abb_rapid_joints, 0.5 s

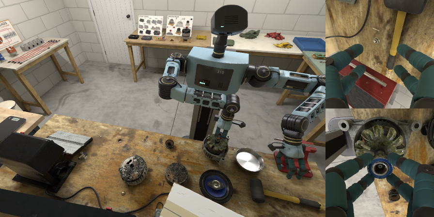R joints 92 -4 -92 92 91 -88 99, 342 119 189, 0 0 -100, 100 -5 0, 19, tips 19 -17 130, 19 18 130, -19 18 130, -19 -17 131. L joints 59 95 -65 128 -121 69 -123, 452 420 201, 48 23 -85, -83 -21 -52, 47, tips 19 32 131, 19 -31 131, -19 -31 131, -19 31 131. Torso joints 826. Base. Camera 932 42 885, -66 -29 -69, -38 93 -3
T_ROB_R: MoveAbsJ [91.6,-4.1,-92.1,91.6,91.4,-87.7,98.7], vmax, fine, tool0;
T_ROB_R: g_MoveTo 18.8;
T_ROB_R: Set_thumb [18.5,-16.8,129.8];
T_ROB_R: Set_index [18.6,18.2,130.0];
T_ROB_R: Set_middle [-18.6,18.5,130.2];
T_ROB_R: Set_ring [-18.6,-16.5,130.5];
T_ROB_L: MoveAbsJ [59.0,95.1,-65.1,128.3,-121.3,69.0,-123.1], vmax, fine, tool0;
T_ROB_L: g_MoveTo 47.3;
T_ROB_L: Set_thumb [18.8,32.2,131.3];
T_ROB_L: Set_index [18.6,-31.3,130.7];
T_ROB_L: Set_middle [-18.6,-31.2,130.7];
T_ROB_L: Set_ring [-18.6,31.5,131.0];
Set_torso [826.0];
Set_base [0.0,0.0,0.0];

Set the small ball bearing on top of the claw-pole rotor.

T_ROB_R: MoveAbsJ [90.6,-4.1,-93.2,91.5,90.4,-86.8,98.8], vmax, fine, tool0;
T_ROB_R: g_MoveTo 3.8;
T_ROB_R: Set_thumb [18.0,-10.5,127.7];
T_ROB_R: Set_index [19.1,4.1,124.7];
T_ROB_R: Set_middle [-17.6,4.5,125.2];
T_ROB_R: Set_ring [-17.6,-1.5,124.5];
T_ROB_L: MoveAbsJ [59.0,95.1,-65.1,128.3,-121.3,68.9,-123.0], vmax, fine, tool0;
T_ROB_L: Set_index [18.6,-30.9,130.8];
T_ROB_L: Set_middle [-18.6,-31.5,130.7];
T_ROB_L: Set_ring [-18.6,31.5,131.1];
Set_base [0.0,-0.1,0.0];
